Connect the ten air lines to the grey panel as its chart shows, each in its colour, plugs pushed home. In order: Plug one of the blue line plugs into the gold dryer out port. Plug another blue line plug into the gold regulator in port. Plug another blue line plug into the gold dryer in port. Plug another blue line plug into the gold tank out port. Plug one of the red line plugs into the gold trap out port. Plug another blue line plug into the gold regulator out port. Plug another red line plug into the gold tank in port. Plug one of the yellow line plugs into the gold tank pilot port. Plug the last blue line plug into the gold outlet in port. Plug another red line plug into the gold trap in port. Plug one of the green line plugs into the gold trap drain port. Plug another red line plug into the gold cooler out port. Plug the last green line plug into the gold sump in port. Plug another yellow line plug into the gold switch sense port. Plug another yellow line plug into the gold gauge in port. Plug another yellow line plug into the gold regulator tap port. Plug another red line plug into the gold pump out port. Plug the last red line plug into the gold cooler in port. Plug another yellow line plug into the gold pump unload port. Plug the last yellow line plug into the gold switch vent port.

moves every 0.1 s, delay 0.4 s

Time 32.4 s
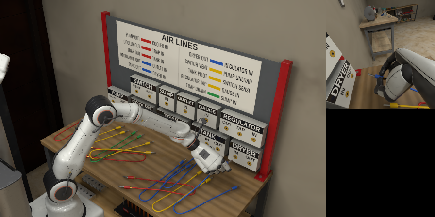C532 R575779573557573537546509412000t525550654i526579657m509564589r486561580l469560572e440680536

R470445481518510495500t502514493
R470443482515508494500i501486492
R471441485509505495500
R474439488503503497500
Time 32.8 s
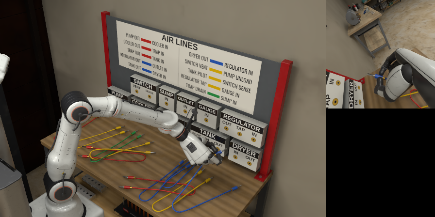C532 R564755564570555545529534411000t525550654i527579657m509564589r486561580l469560572e420669525

R476436491498502498500
R478434493495501499500
R480434495493500502500
R481431497492500503500
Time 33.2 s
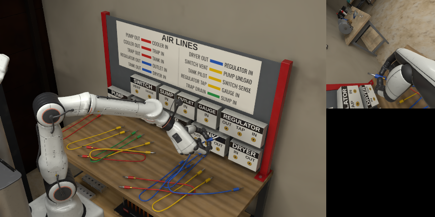C532 R553733557580540546522551417000t525551654i526579657m509564589r486561580l469560572e398666515

R483432498492499504500
R485431498492498505500
R486431498493497505500
R488432498494496504500
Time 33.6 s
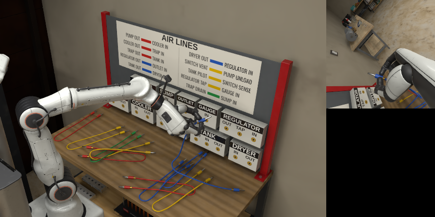C532 R542701553581541542521546414000t525551654i526579657m509564589r486561580l469560572e387667510

R488431498496495502500
R490432496497495499500
R493433493497496496500
R497436489497498494500
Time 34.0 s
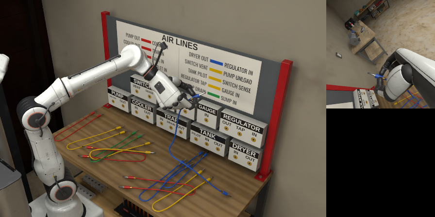C532 R534672552577551538520537409000t525551654i526579657m509564589r486561580l469560572e390666511

R504452485498500494500
R510469483499502495500
R509485489499502496500
hold
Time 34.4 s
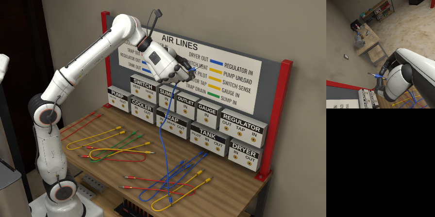C532 R529642550574554540526532409000t525551654i526579657m509564589r486561579l469560572e399666516

hold
R500499500
hold
hold
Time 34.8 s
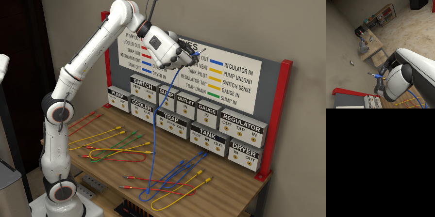C532 R532628544578550538527528408000t525551654i526579657m509564589r486561579l469560572e408667520

hold
hold
hold
hold
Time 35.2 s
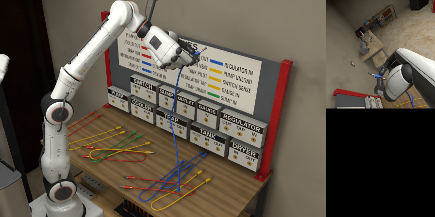C532 R532627544578549537527527408000t525551654i526579657m509564589r486561579l469560572e407667520

hold
hold
hold
hold
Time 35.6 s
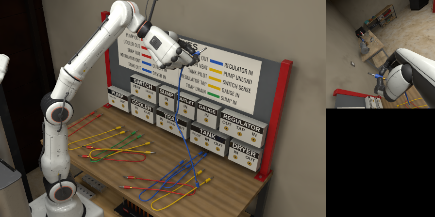C532 R532627544579549537527527408000t525551654i526579657m509564589r486561579l469560572e407667520

hold
hold
hold
hold
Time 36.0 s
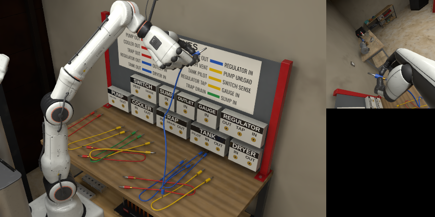C532 R532627544579549537527527408000t525551654i526579657m509564589r486561579l469560572e407667520

hold
hold
hold
hold
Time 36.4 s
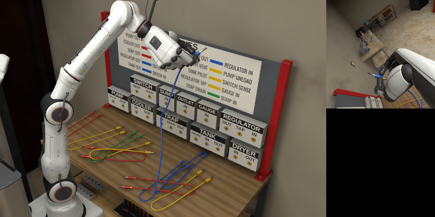C532 R532627544579549537527527408000t525551654i526579657m509564589r486561579l469560572e407667520

hold
hold
hold
hold
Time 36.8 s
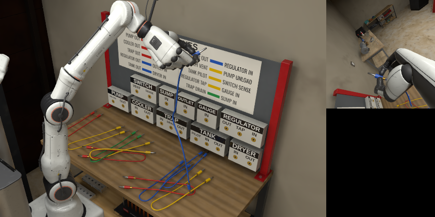C532 R532627544579549537527527408000t525551654i526579657m509564589r486561579l469560572e407667520

hold
hold
hold
hold
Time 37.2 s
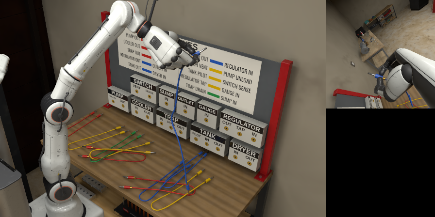C532 R532627544579549537527527408000t525551654i526579657m509564589r486561579l469560572e407667520

hold
hold
R508501504
R518503509
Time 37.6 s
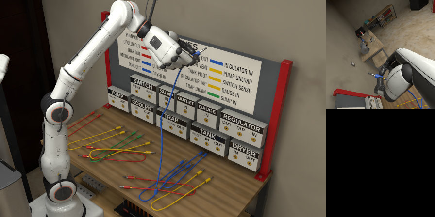C532 R532627544579549537527527408000t525551654i526579657m509564589r486561579l469560572e407667520

R532507516
R540508521500499499500
R546511524498498498500
R548513524497498497500
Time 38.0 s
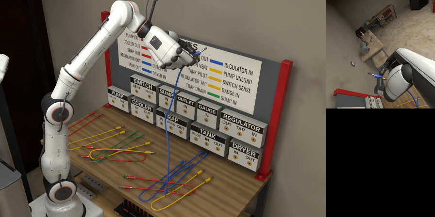C532 R533627544579549537527527408000t525551654i526579657m509564589r486561579l469560572e408667520

R549519524497498496500
R548526523495497497500
R541537519493496500500
R534547515491496503500
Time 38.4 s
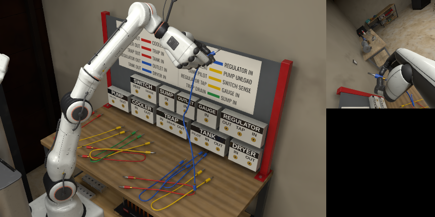C532 R549631553578550538528526408000t525551654i526579657m509564589r486561579l469560572e425671529

R523553508490496506500
R514558503489496508500
R506559498489495508500
R501561497490494507500
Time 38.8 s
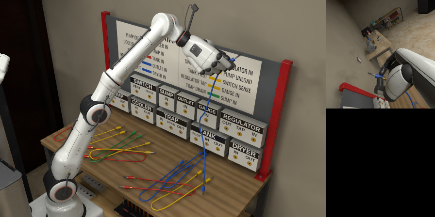C532 R570645563577552537532518407000t525551654i526579657m509564589r486561579l469560572e438678535

R499565495490494508500
R498565494491494508500
R499565494492494507500
R501563494493494506500
